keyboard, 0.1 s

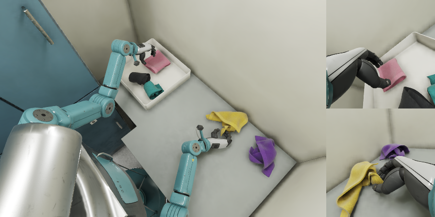R 236 913 291, 36 59 72, 89 0 -45, 28, tips 15 25 124, 21 69 125, 4 68 125. L -136 807 698, 9 99 10, -68 13 -72, 52, tips 15 -13 124, 21 -80 125, 4 -81 125. Base. Camera 1744, -6 90 43, 100 7 0

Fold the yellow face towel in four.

R> x6 thumb 0 1 0 middle 0 -1 0
